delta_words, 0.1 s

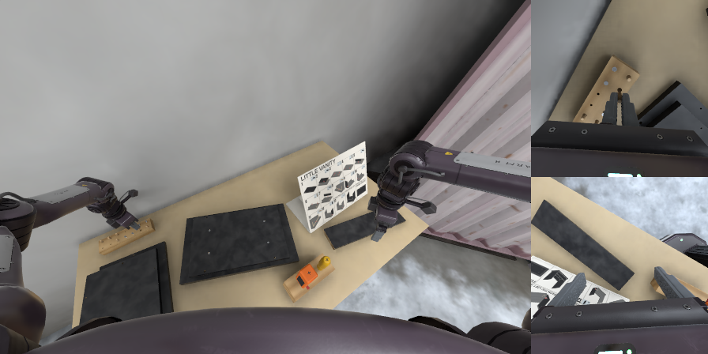R 383 568 270, 16 98 -8, -44 0 -90, 110. L -569 734 331, -1 100 1, 87 1 -49, 6. Base. Head 0 50. Camera 1572, 0 77 64, 100 0 0

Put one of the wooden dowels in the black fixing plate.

R right 0 tipaway 0 L up 13 tipaway 0 close 6 B500500500
